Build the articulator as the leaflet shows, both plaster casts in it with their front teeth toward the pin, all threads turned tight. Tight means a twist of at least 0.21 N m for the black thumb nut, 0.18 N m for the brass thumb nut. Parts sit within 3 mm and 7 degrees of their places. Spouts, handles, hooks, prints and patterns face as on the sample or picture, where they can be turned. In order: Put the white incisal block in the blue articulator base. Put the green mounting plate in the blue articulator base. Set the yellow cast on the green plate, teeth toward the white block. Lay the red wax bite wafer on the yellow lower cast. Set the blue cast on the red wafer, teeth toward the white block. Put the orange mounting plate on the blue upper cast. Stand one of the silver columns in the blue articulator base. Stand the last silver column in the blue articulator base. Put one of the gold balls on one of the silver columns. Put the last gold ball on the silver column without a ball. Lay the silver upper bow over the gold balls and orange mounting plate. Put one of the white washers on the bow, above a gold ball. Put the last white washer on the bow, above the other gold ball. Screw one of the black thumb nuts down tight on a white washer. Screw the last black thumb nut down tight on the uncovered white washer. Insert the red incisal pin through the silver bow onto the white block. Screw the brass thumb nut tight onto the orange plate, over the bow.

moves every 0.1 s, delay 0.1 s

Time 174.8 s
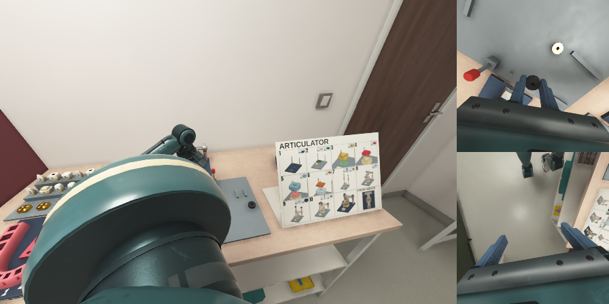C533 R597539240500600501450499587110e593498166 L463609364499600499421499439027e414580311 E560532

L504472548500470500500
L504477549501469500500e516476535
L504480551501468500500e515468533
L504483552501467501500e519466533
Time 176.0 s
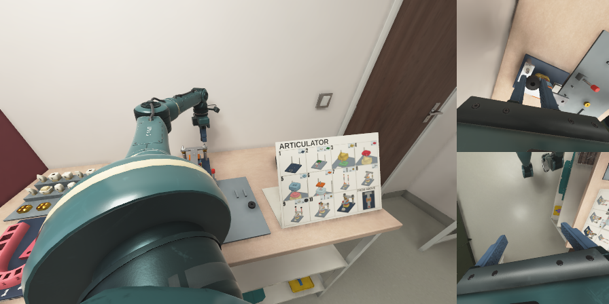C533 R597539240500600501450499587110e593498166 L468593423499600498538499407027e447539351 E560532

L499510505501497500500
hold
hold
hold
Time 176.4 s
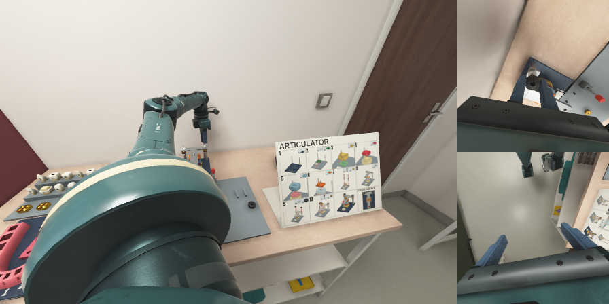C533 R597539240500600501450499587110e593498166 L467597426499600500544500410027e452537353 E560532

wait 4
L500501500
L499503500
L499505500
L499505500
L500505500
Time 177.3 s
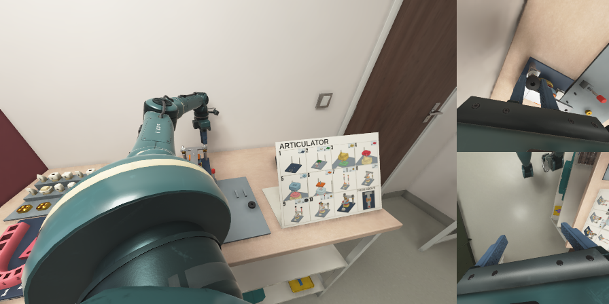C533 R597539240500600501450499587110e593498166 L467598426499600500544500410027e452537353 E560532

L500505500
L500506500
L500506500
L500505500
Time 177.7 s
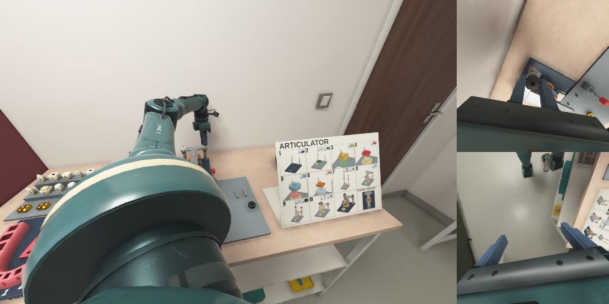C533 R597539240500600501450499587110e593498166 L467600426499600500544500410027e452538353 E560532

L500505500e503497501
L500504500
hold
hold
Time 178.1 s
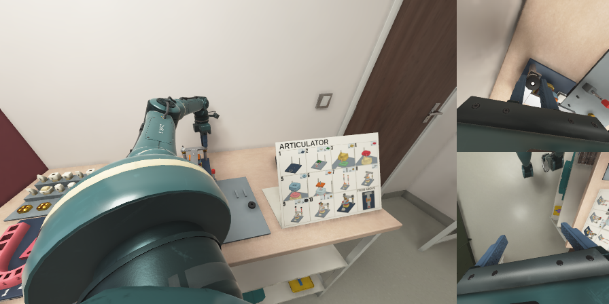C533 R597539240500600501450499587110e593498166 L467602426499600500544500410027e453537353 E560532

L500500500
hold
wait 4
L500501500500522500500
L500501500500544500500
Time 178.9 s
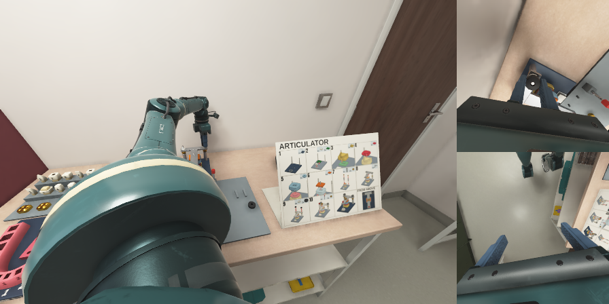C533 R597539240500600501450499587110e593498166 L467602426499600500542500409027e453537353 E560532

L500501499500554500500
L499501500500554500500
L499501500499555500500
L499501500500554500500
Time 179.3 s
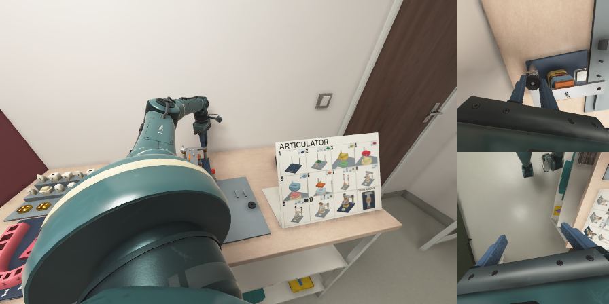C533 R597539240500600501450499587110e593498166 L467602426499600500467500406027e453538353 E560532

L500501500500554500500
L499501500500555500500
L499501500500555500500
L499501500500555500500
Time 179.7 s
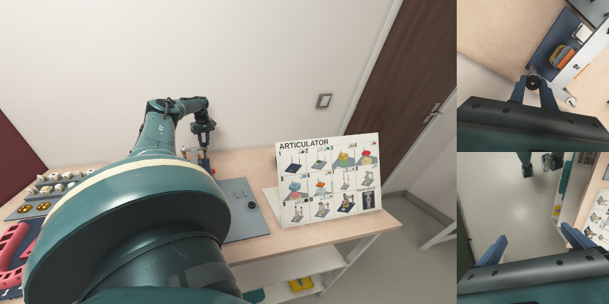C533 R597539240500600501450499587110e593498166 L467602426499600500410499457027e453538353 E560532

L500501500500554500500e501496499
L500501500500554500500
L500501500500554500500
L500501500500555500500
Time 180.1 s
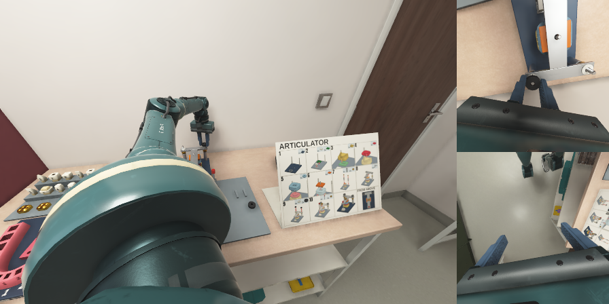C533 R597539240500600501450499587110e593498166 L467602426499600500405499532027e453537353 E560532

L500501500500555500500
L500501500500555500500
L500501500500554500500
L500501500499555500500
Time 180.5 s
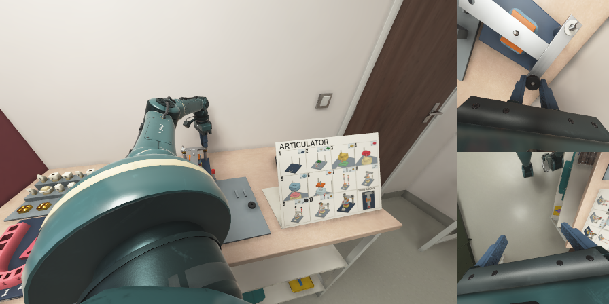C533 R597539240500600501450499587110e593498166 L467602426499600500456500590027e453537353 E560532

L500501500499555500500
L500501500500551500500
L500501500500532500500
L500501500500513500500
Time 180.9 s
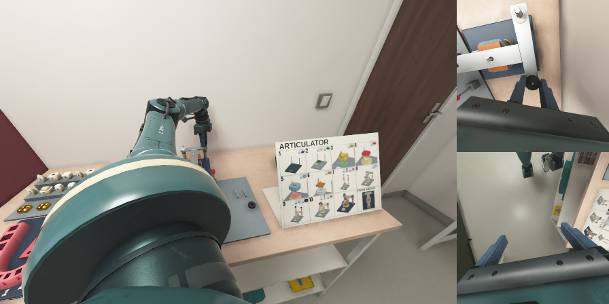C533 R597539240500600501450499587110e593498166 L467602426499600500528500596027e453538353 E560532

hold
hold
L500501500500500500510
hold
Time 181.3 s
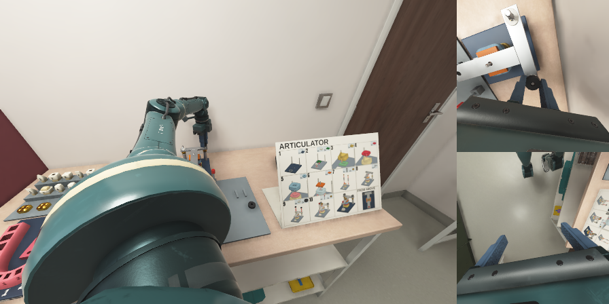C533 R597539240500600501450499587110e593498166 L467602426499600500533501594027e453538353 E560532

hold
hold
L500500500500496499500
L500500500500478500500
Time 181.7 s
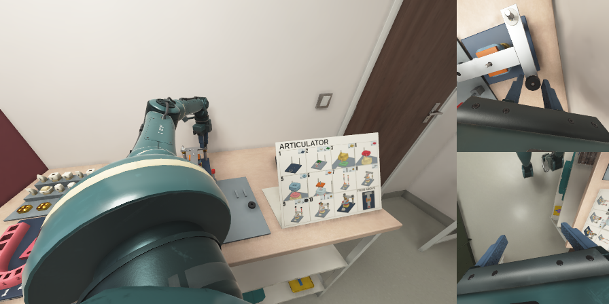C533 R597539240500600501450499587110e593498166 L467603426499600500533501595037e453538353 E560532

L500500500500458500500
L501499500500448500500
L501500500500445500500
L500500500500445500500
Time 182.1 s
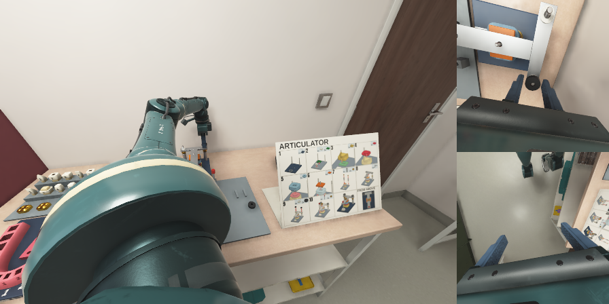C533 R597539240500600501450499587110e593498166 L467603426499600500475500597037e453538353 E560532

L500500500500446500500
L500500500500446500500
L500500500500445500500
L500500500500445500500
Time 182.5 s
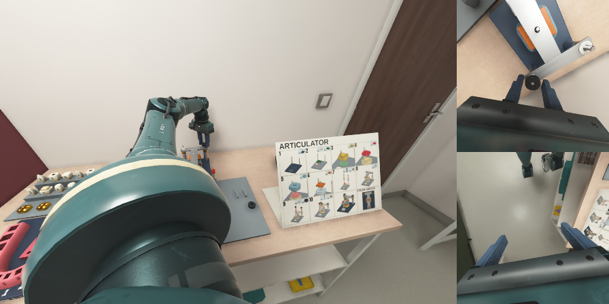C533 R597539240500600501450499587110e593498166 L467603426499600500414499550037e453537353 E560532

L500500500500446500500
L500500500500445500500e504494501
L500500500500446500500
L500499500500446500500
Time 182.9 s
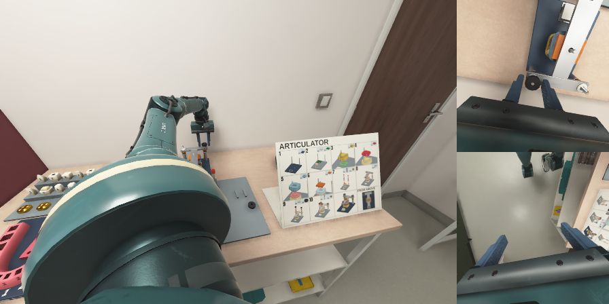C533 R597539240500600501450499587110e593498166 L467603426499600500403499474037e454536353 E560532

R500500500 L500500500500446500500
L500500500500445500500
L500500500500446500500
L500500500500446500500
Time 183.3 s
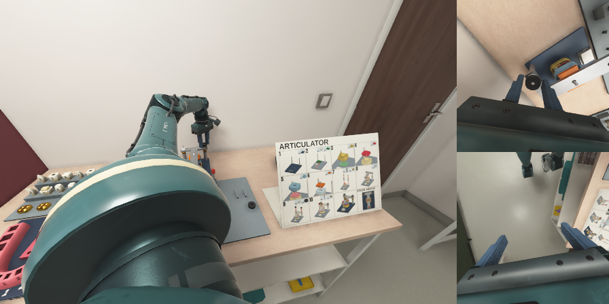C533 R597539240500600501450499587110e593498166 L467603426499600500450499413037e455535353 E560532

L500500500500445500500
L500500500500445500500
L500500500500449500500
L500500500500467500500
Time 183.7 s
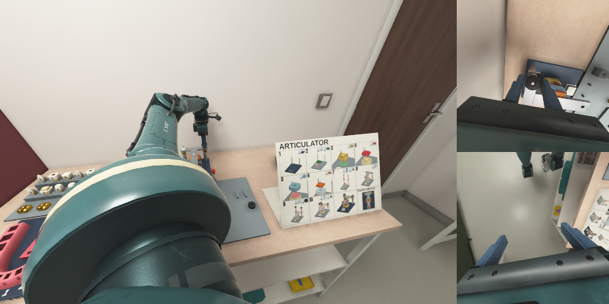C533 R597539240500600501450499587110e593498166 L467603426499600499525500403037e455534353 E560532

L500500500500487500500
L500500500
hold
L500500500500501500485
hold
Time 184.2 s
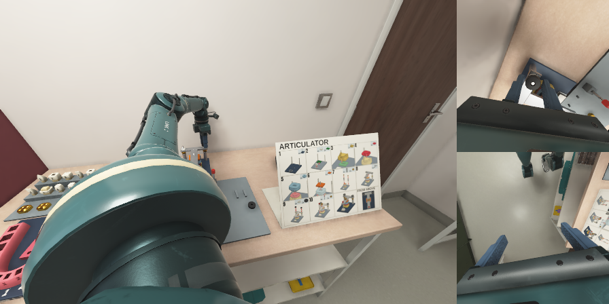C533 R597539240500600501450499587110e593498166 L467603426499600499544500410037e456534353 E560532

L500500500500500500500
hold
L500500500500503500500
L500500500500522500494
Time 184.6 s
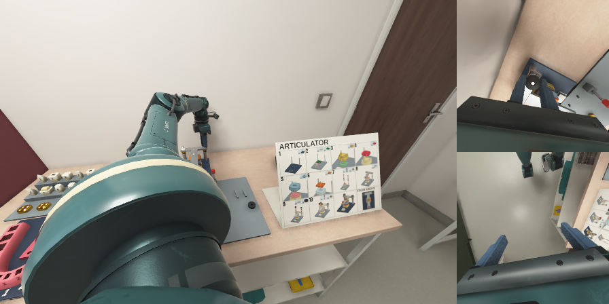C533 R597539240500600501450499587110e593498166 L467603426499600499544500410027e456534353 E560532

L500500500500542500500
L500500500500552500500
L500500500500554500500
L500500500500554500500
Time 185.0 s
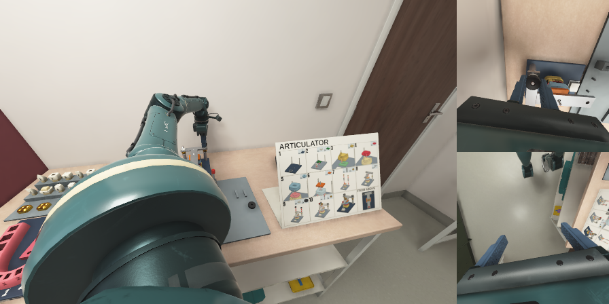C533 R597539240500600501450499587110e593498166 L467603426499600500496500400027e455535353 E560532

L500500500500555500500
L500500500500555499500
L500500500500554499500
L500500500500555500500
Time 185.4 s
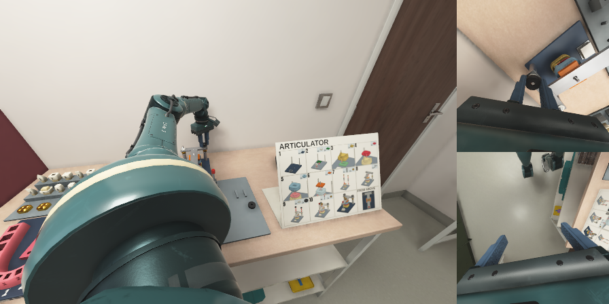C533 R597539240500600501450499587110e593498166 L467603426499600500427499432027e454535353 E560532

L500500500500555500500
L500500500500554500500
L500500500500554500500
L500500500500555500500
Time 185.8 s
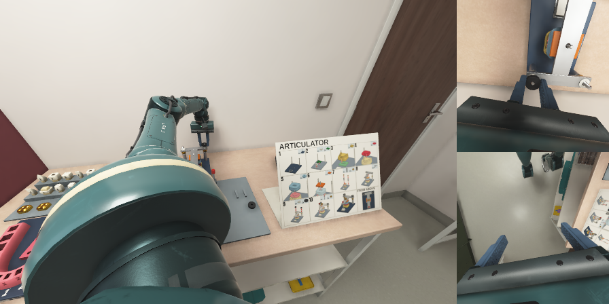C533 R597539240500600501450499587110e593498166 L467603426499600500400499504027e454536353 E560532

L500500500500554500500
L500500500500554500500
L500500500500554500500
L499500500500554500500
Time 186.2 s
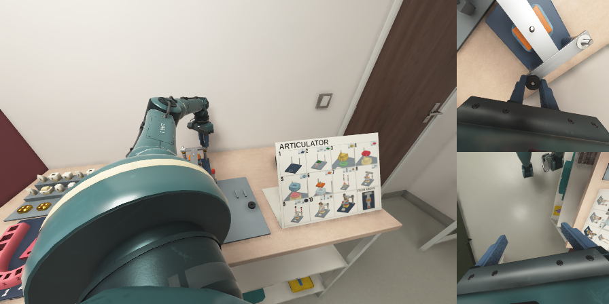C533 R597539240500600501450499587110e593498166 L467603426499600500425499566027e454537353 E560532

L499500500499555500500
L499500500499555500500
L499500500500551500500
L499500500500532500500
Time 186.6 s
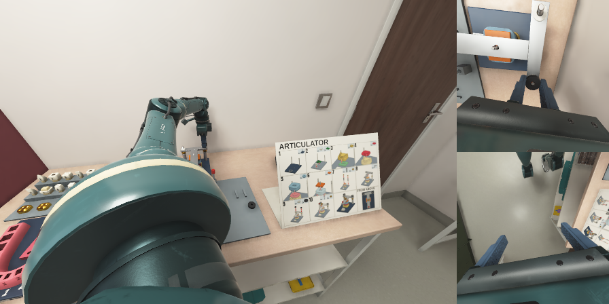C533 R597539240500600501450499587110e593498166 L467603426499600500504500600027e454537353 E560532

L499500500500513500500
hold
hold
L499500500500500500510
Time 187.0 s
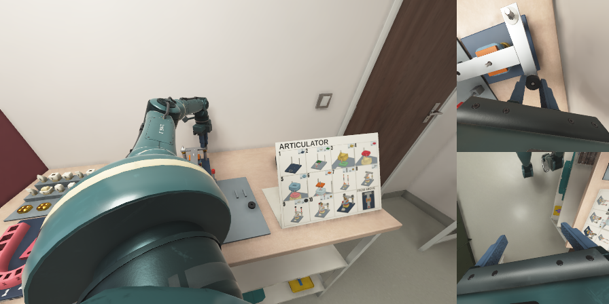C533 R597539240500600501450499587110e593498166 L467603426499600500533500595027e453537353 E560532

hold
hold
hold
L501500500500496500500
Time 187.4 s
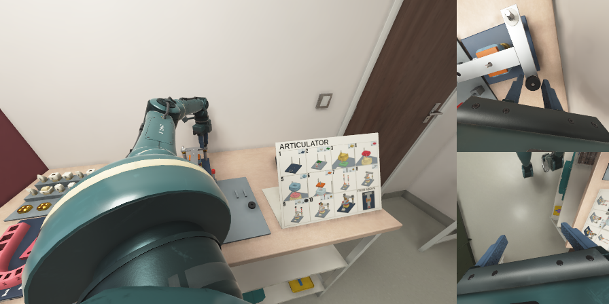C533 R597539240500600501450499587110e593498166 L467603426499600500533501594037e453537353 E560532

L501500500500478500500
L500500500500458500500
L500499500500448500500
L500500500500446500500
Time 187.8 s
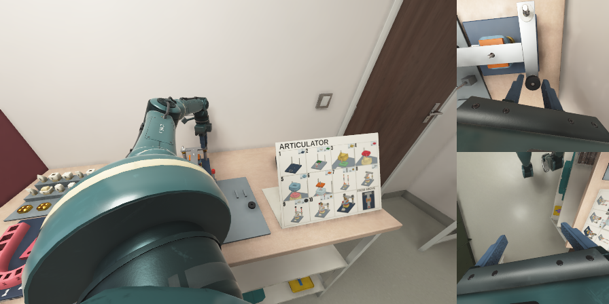C533 R597539240500600501450499587110e593498166 L467603426499600500503500600037e453537353 E560532

L501500500500446500500
L500500500500445500500
L500500500500446500500
L500500500500446500500
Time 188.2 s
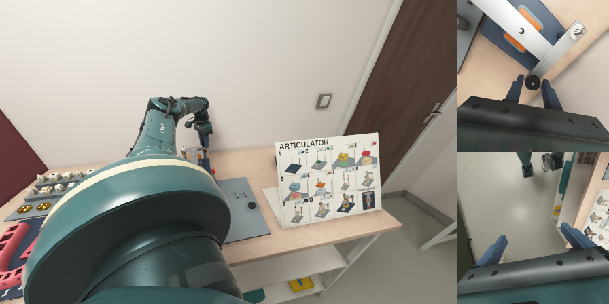C533 R597539240500600501450499587110e593498166 L467603426499600500431499573037e454537353 E560532

L500500500500446500500
L500500500500445500500
L500500500500446500500
L500500500500446500500
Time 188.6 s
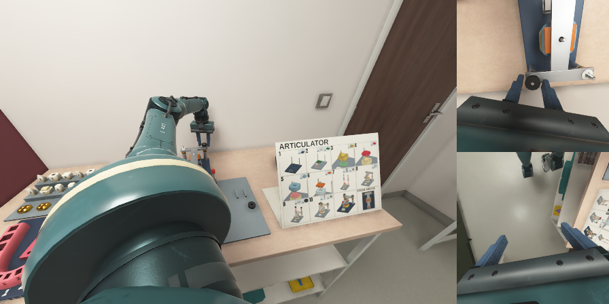C533 R597539240500600501450499587110e593498166 L467603426499600500400499503037e454536353 E560532

L500500500500446500500
L500500500500445500500
L500500500500446500500
L501500500500446500500
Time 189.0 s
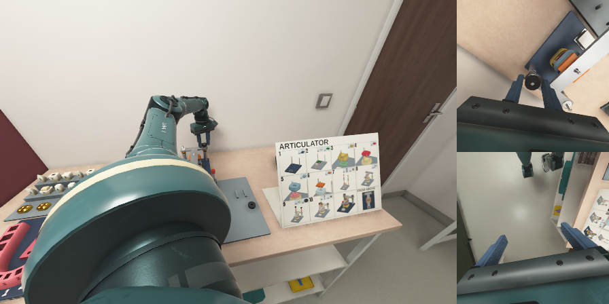C533 R597539240500600501450499587110e593498166 L467603426499600500427499431037e454536353 E560532

L500500500500446500500
L500500500500446500500
L500500500500446500500
L500500500500449500500
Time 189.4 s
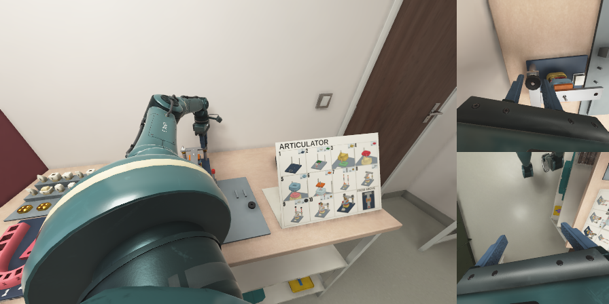C533 R597539240500600501450499587110e593498166 L467603426499600500496500400037e455535353 E560532

L500500500500467500500
L500500500500487500500
hold
hold
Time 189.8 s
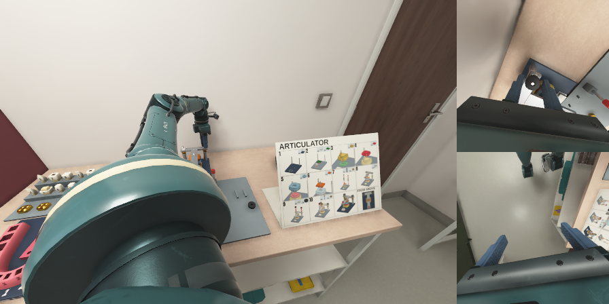C533 R597539240500600501450499587110e593498166 L467603426499600500544500410037e455535353 E560532

L500500500500500500485
hold
hold
hold
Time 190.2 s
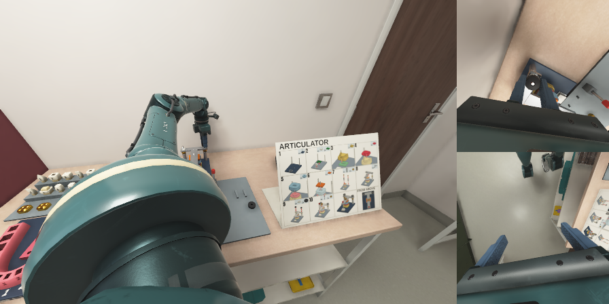C533 R597539240500600501450499587110e593498166 L467603426499600500544500410028e455535353 E560532

L500500500500504500500
L500500500500522500494
L500500500500542500500
L500500500500552500500
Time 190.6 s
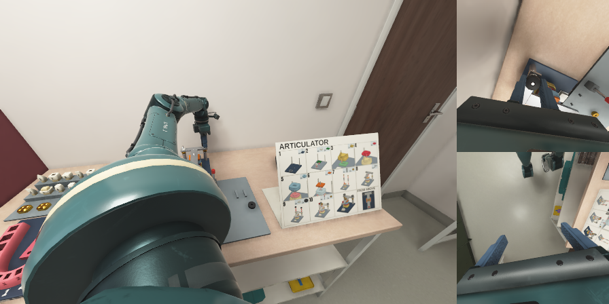C533 R597539240500600501450499587110e593498166 L467603426499600500533500406027e455535353 E560532

L500500500500554500500
L500500500500555500500
L500500500500555500500
L500500500500554500500
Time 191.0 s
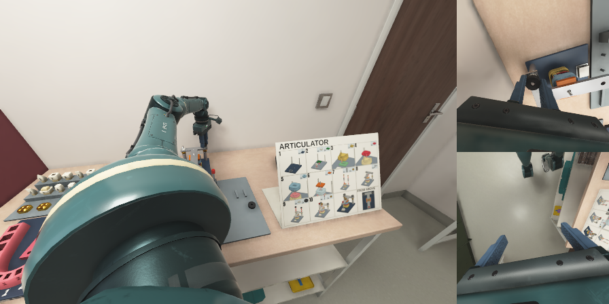C533 R597539240500600501450499587110e593498166 L467603426499600500458499409027e455536353 E560532

L500500500500555500500
L500500500500554500500
L500500500500554500500
L500500500500555500500
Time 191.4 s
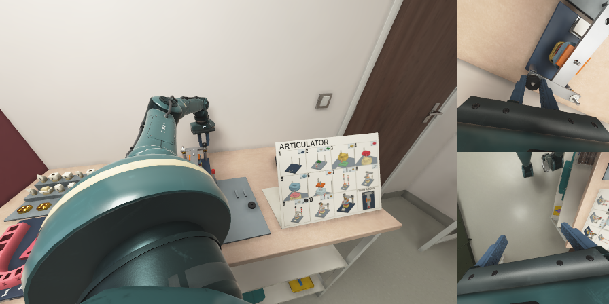C533 R597539240500600501450499587110e593498166 L467603426499600500410499456027e454536353 E560532

L500500500500555500500
L500500500500554500500
L500500500500554500500
L500500500500555500500
